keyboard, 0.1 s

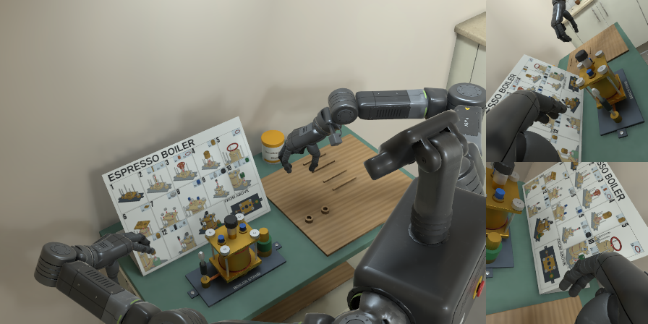R 95 1085 1194, 0 100 0, -99 0 10, 45, tips 15 17 124, 24 77 125, 6 77 125, -10 40 66, -21 39 60. L -318 1072 858, 18 96 21, -61 28 -74, 96, tips 15 12 123, 21 -106 124, 4 -106 125, -13 -107 122, -28 -104 102. Base. Camera 1281, -4 66 75, 100 6 0

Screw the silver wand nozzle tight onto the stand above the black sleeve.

esc
